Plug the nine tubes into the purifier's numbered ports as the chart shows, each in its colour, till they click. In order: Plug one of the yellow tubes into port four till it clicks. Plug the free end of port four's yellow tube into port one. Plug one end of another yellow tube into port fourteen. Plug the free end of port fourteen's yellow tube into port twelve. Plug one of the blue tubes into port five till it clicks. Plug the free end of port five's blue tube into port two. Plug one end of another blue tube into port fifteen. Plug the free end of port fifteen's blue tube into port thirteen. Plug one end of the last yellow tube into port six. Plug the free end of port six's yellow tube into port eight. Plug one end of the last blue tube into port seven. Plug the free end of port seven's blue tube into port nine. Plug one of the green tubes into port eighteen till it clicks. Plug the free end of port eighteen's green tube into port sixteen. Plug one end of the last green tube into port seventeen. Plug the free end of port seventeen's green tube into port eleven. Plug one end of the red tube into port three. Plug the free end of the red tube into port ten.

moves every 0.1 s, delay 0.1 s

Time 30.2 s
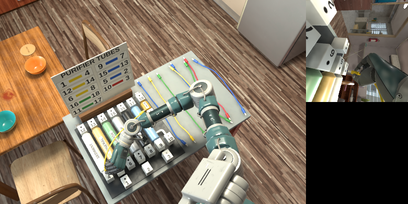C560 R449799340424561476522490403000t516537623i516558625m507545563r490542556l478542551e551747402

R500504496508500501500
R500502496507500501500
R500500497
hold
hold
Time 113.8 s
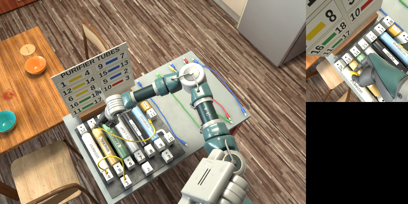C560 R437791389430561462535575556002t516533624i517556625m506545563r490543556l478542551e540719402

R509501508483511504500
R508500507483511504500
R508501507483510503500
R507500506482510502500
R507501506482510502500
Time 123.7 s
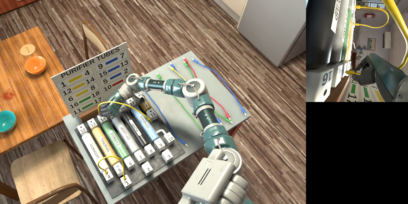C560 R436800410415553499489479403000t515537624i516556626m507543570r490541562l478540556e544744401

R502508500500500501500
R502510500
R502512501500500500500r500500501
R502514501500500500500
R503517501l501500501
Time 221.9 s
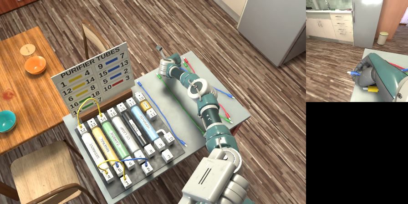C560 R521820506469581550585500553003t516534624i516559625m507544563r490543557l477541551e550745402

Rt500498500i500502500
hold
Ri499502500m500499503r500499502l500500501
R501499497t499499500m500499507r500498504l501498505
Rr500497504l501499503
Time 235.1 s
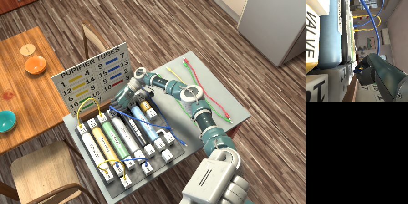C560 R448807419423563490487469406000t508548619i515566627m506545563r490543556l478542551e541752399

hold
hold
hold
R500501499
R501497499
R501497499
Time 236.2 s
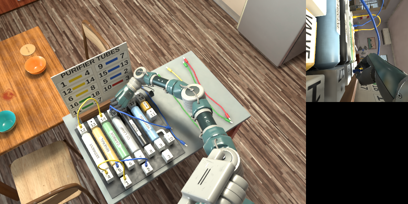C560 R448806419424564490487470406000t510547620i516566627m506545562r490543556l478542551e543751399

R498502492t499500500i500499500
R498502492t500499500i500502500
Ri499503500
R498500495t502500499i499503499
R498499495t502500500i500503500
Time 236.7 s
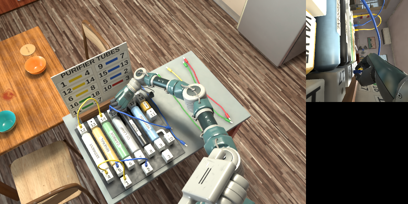C560 R448807418424564491486470406000t507543620i515567627m506545562r490543556l478542551e544751399

Rt504490502i500503500m500499504r500499504l500499502
R499497496t507487503i500499499m500498507l501498505
R499492496t508485503i500497499m500499508r500498509l500499504
R500485497t505492502m500498504r500499508
R501482498t501498501i500498500m500499503r500500507l500500502
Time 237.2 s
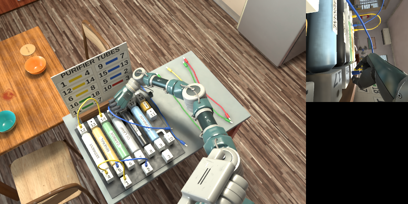C560 R447804417424564490487470406013t516527624i515567626m506543570r490540564l478540555e545749400

R501483498m500500502r500500507
R500489498m500501504r500500503
Rm500502504r500500499l500500502
Rm500501503r500500498
Rt500502500i500496500r500500498l501499502
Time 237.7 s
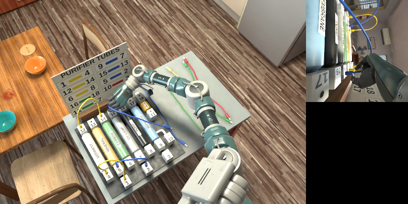C560 R447800417424564490487470406012t515528624i515566626m507543574r490540567l478540558e546747401

Rt500504500i500494500r500500499
Ri500494500
Rt500504500i501494500
Rt500504500i501494500
Rt500504500i501494500
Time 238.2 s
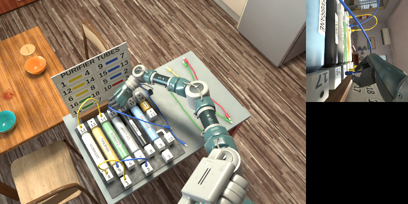C560 R447800417424564490487470406003t516533624i516558626m507543574r490540567l479539559e546747401

Rt499504500i500493499
R501499499t500504500i501493499
Rt500505500i501493499
Rt500505500i500497499
Rt500506500
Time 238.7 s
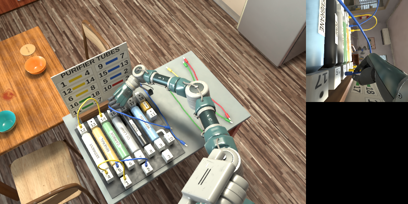C560 R447799417424564490487470406000t515536625i516555626m507543574r490540567l479539559e546747401

Rt500508499
Rt500509499
Rt501513496i502486496m500500499r500500499
Rt503529487i506469486m500500497r500500497l500501498
Rt506543474i510455472
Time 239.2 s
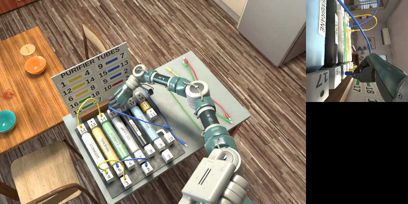C560 R447799418424564490487470406000t515539626i516555626m507543573r490540566l479539559e546747401

Rt507546471i511453468m500500497r500500497l501500497
Rm500500497r500500497l501501498
Rm500500497l501501498
Rm500500497r500500497l500500498
Rm500500497r500500497l500500498
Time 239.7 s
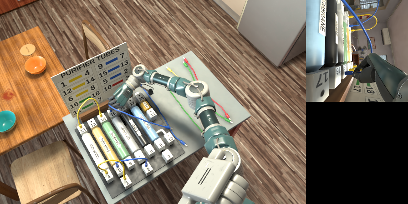C560 R447800418424564491487470406000t515541625i516556627m507543569r490540562l479540555e546747401

Rm500500497l500500498
Rm500500497r500501497l500501498
Rm500500497l500501498
Rm500501498r500501498
Rm500501498r500501498l500501499
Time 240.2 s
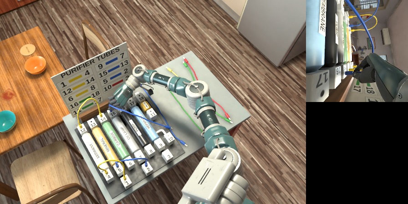C560 R447800418424564491487470406000t515541625i516556627m507544564r490541558l478541552e546747401

Rl500501499
Rm500501499r499501499
Rr499501499
hold
R500500498
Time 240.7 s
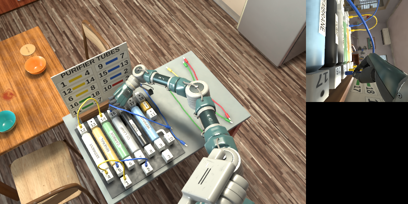C560 R447800418424564491487470406000t515541625i516556627m507545563r490543556l478542551e546747401

R500503498500500501500
R501506498
R501508498500500501500
R501511499
R502514499500500500500
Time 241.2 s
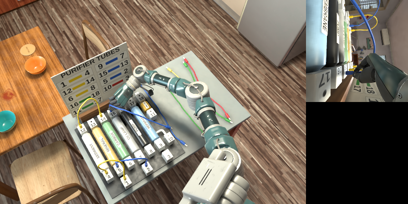C560 R448800418422562490487470406000t515541625i516556627m507545563r490543556l478542551e546748400

R502515499
hold
hold
hold
hold
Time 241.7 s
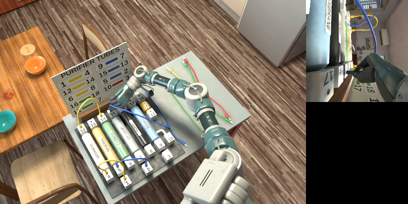C560 R448801418421561491487469406000t514543624i516557627m507545563r490543556l478542551e545749400

hold
R500504498
R500496499
R500496499
hold
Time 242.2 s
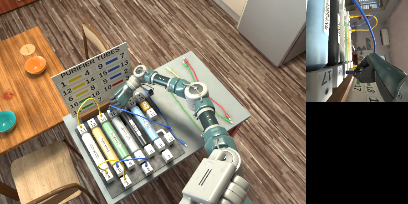C560 R448800418423563490487469406000t514543624i516557627m507545563r490543556l478542551e546748400

R501497498
Rt507539476i511453471
Rt505533482i508459478m500500499r500501499l500500499
Rt504526488i507466484m500501498r500501498
Rt503521491i505471488r500501499
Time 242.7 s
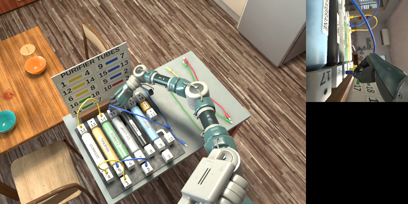C560 R448800418423563490487470406000t514542624i516556627m507545562r490543555l478542550e546748401

Rm499500500
Rm500499501
Rt503525489i505470486r500500501l501500501
Rt502523490i504472488
hold
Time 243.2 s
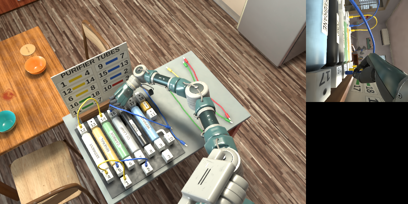C560 R448800418423563490487470406000t515541625i517556627m507545562r490543556l478542551e546748401

Rt503525489i505470486m500500501
Rt504529486i506466483
Rt504528487i506467484l500499500
R501500499t502516493i503480491m500499504r500498502l500499501
Rt501496498i500500497m500499506r500496505l501499504
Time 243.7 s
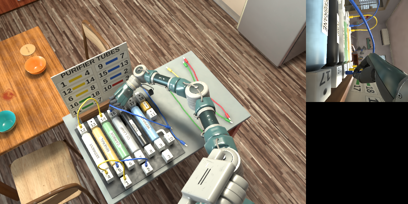C560 R448800418423563490487470406000t515541625i517556627m507545563r490543556l478542551e546748401

R501501499t500486500i498512499m500498508r500499506l501498508
Rt498483500i496512498m500499509r500499505
Rt499484501i497511499m500500505
R503498498t500497500i499501499m499501505r500500502
R509497499i499498500m499502504r500500502l500500501
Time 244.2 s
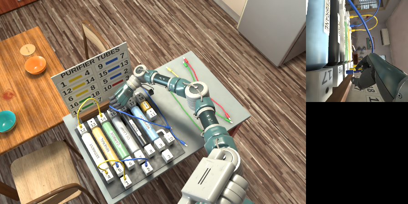C560 R448800419423563490487470406016t515524624i515569625m506543574r490540563l479540559e546748401

R518496502r500500502
R525495508m500501500r500500502
R528496514m500500498
R528497521
R527498526
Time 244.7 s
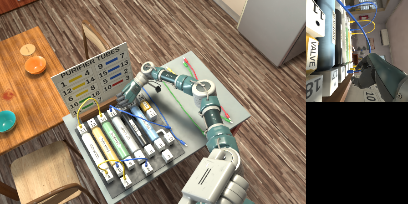C560 R459799424423563491487470406012t515528624i515566625m506544575r490540566l478540560e554747402

R525497527m500499499
R520498522
R512498511
R504499502500500500500
hold
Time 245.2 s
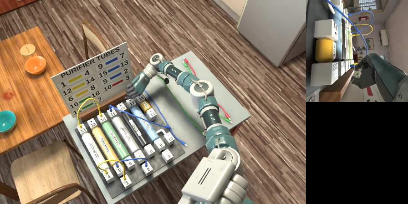C560 R467798434423562490487469406012t515528624i515566625m506543574r490540566l478540560e551747401

hold
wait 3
R501499497
hold
hold
hold
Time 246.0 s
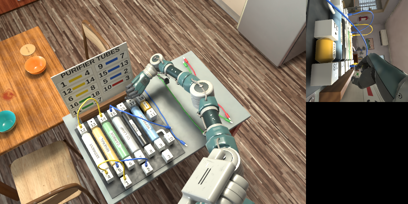C560 R467798434422562490487469406012t515528624i515566625m506543574r490540566l478540560e551747401

R504489495501499498500
R507479490502498495500e518481506
R512474479503497491500
R515478468504495488500
R518484464505493486500
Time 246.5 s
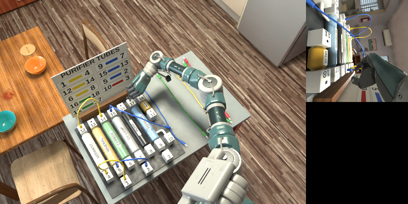C560 R472791427430571490488475404012t515528624i515566625m506543574r490540566l478540560e563738404

R521491465505492484500
R524497468505492483500
R528501471504492483500
R532503475503491484500
R535506479501491484500
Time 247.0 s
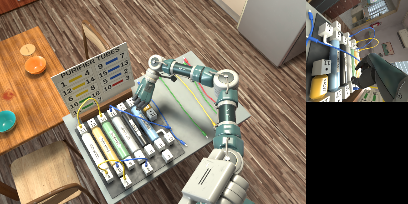C560 R485790412455588489496485401012t515528624i515566625m506543574r490540566l478540560e573731404

R538509482501490484500
R540512485500489485500
R542515487499488485500
R543519488498488486500
R539522488498487488500e501500500
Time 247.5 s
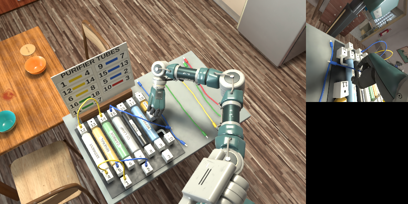C560 R507797405481597482511484402012t515528624i515566625m506543574r490540566l478540560e578731403

R533526487497487490500
R522526488497489492500
R513524489497492495500
R505514493499496498500
hold
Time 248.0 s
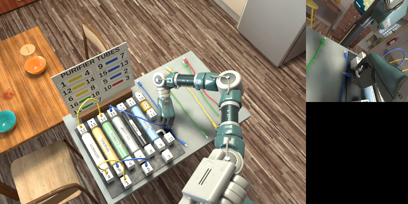C560 R518809400496597476525478406012t515528624i515566625m506543574r490540566l478540560e576733403

hold
R500499499
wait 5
R500500499
hold
hold
hold
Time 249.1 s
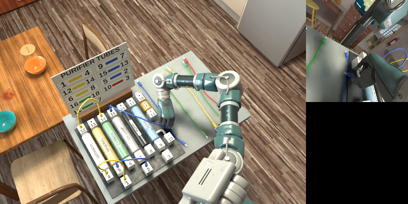C560 R517809400496597476525478406012t515528624i515566625m506543574r490540566l478540560e575733403

R499508497
R498515496
R499517496
R500513497
R500509497
R500505497
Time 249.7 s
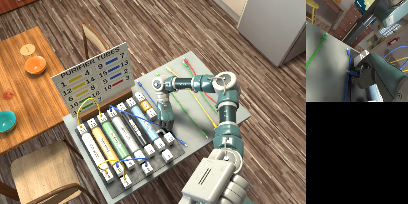C560 R517816399496597476524478406012t515528624i515566625m506543574r490540566l478540560e573736403

hold
hold
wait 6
Rt500504500i500497500
hold
Ri500497500
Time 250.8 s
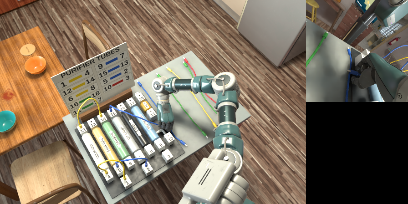C560 R517817399496597476524478406009t515529624i515564625m506543574r490540566l478540560e573736403

Rt499504500i500496500
hold
Rt500503500i501496500
Rt500504500i500496500
Rt500502500i500500501
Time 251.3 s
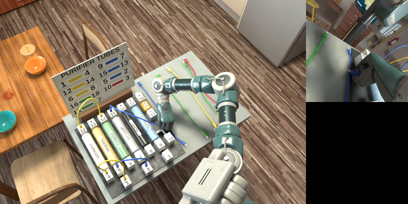C560 R517817399496597476524478406003t515534624i516560625m506543574r490540566l478540560e573736403

Rt501508497i501492497m500500499r500500499l500500499
Rt502517494i503482493m500500497r500500497l500500497
Rt503523490i505476488l501500497
Rm500500497r500500497
Rt503524490m500500497r500500497l501501498
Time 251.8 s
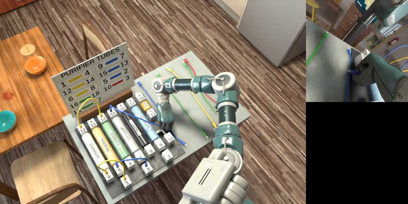C560 R517817399496597476524478406000t515536624i516557625m506543571r490540563l479540557e573736403

Ri504479491m500500497l501500498
Rt502517494i502485495m500500497r500500497l500500498
Rt502511497i501492498m500500497l500500498
Rm500500497r500501497l500500498
Rm500500497l500501498
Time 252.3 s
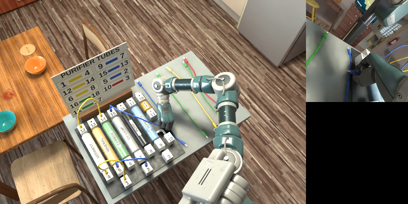C560 R517817399496597476524478406000t514536624i516558625m506544568r490540560l479540554e573736403

R500498499t502513496i502488496m500500497r500501498l500501498
R500492499t503519493i503482493m500501498
R499483500t503520492i504481492m500501498r500501499l500501499
R494472499502500502500t503521492i504481492
R488464497505501505500r499501499
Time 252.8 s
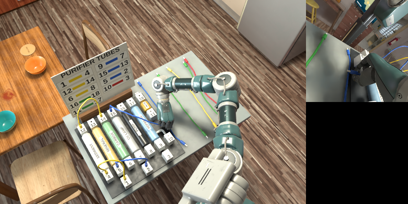C560 R516813399496597477525478406000t515536624i518557625m506545563r490542557l478541551e575734403

R480463494509503510500
R475467492512504513500t505522491i498478490r500501499
R471473491513504515500t507521492i498479490r500501499
R469479491513505516500t507522491i498478490
R467483492512505516500t508521492i500480491
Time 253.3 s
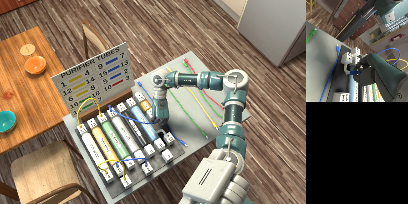C560 R504797397476597495522500402000t513537624i518557625m506545563r490543556l478542551e582729402

R466486492511505516500t508525489i503477489
R465488493510505517500t507524490i501477489m500500499l500500499
R464490493510505518500t507525489i500476488
R463492494510505518500t507529486i503473486
R462493494509506518500t506533483i506470484
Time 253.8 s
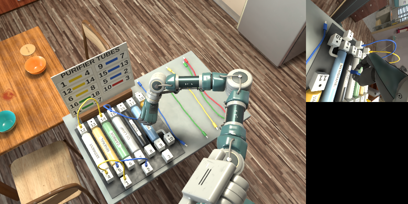C560 R485790395450585516509523403000t517536624i516557625m506545562r490543555l478542550e583729402

R460494496507506519500t505537480i507466481
R459495497506506519500t506539477i508463477m500500501e490499503
R458497498504507519500t506541476i509461475e485501503
R456498498503508519500
R456500500500510518500
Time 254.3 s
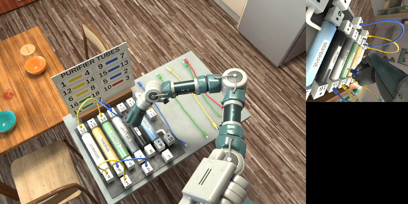C560 R463787394429563531489533406000t518538624i516557625m506545563r490543555l478542550e576730403

R455500501498510518500
R456502503496511517500
R459504503494512515500
R466505503493513511500
R472506503492512508500
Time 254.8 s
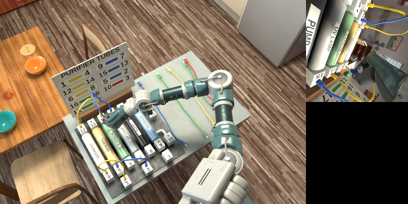C560 R441787396421544542463520409000t518538624i516558625m506545563r490543555l478542550e563734404

R477504501492510506500t504539476i509460474
R483504500493508504500t504536480i508464478m500500499e488518498
R487503500495507503500t502529486i506470484m500501498r500501499l500501500e497530496
R492506502495508502500t501521491i504477489l500501499e500536494
R491504501495508502500t501518493i504480492
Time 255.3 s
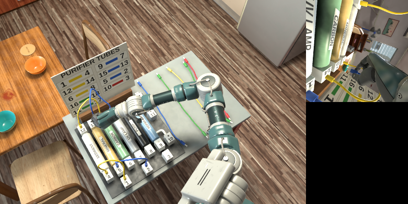C560 R431790398424543549448506415000t517538624i516558625m506545561r490543555l478542550e557743403

R489506502493509501500m500500501l501500500
R485509502490512501500i500479491r500500501l501499501
R485514504488514500500t506518493i495480490
R488519505488515499500t504514494i497488494
R493514504491511499500t506517492i501483491
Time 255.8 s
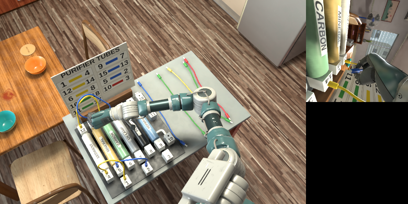C560 R425795401434551555433492427000t511545621i519549622m506546562r490544556l478542550e553761397

R498507501t509522489i504479488
Rt510526487i505476485
Rt511528484i506474482
Rt510516492i503487492
Rt508507497i501496498m500500499r500500499l500501499
